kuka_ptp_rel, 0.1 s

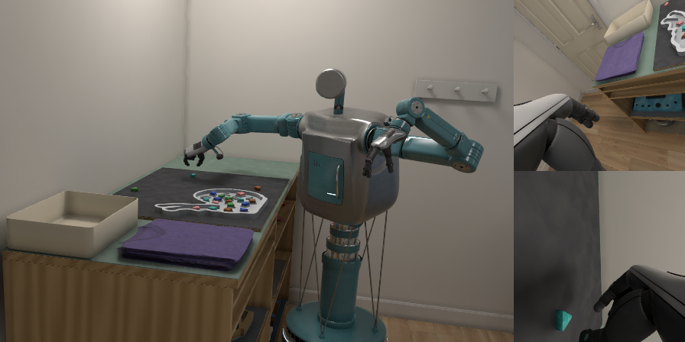R joints 84 76 -78 117 33 -105 50, 452 -522 926, -32 -57 -76, 87 -50 0, 17, tips 15 24 125, 15 69 126, 7 44 74. L joints 116 104 -68 126 94 -87 23, 369 441 1080, 0 0 -100, -100 0 0, 96, tips 15 12 123, 21 -106 124, 4 -106 125. Torso joints 227. Base. Camera 1696 1480 1406, -61 -76 -21, -78 62 5

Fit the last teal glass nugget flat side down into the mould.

R: PTP_REL {A1 -1.44, A2 0.49, A3 -0.47, A4 -0.14, A5 -0.61, A6 2.07, A7 1.06}
R: GRIP(16.8)
L: PTP_REL {A1 -0.03, A2 0.07, A3 -0.08, A4 -0.10, A5 0.00, A6 0.10, A7 -0.15}
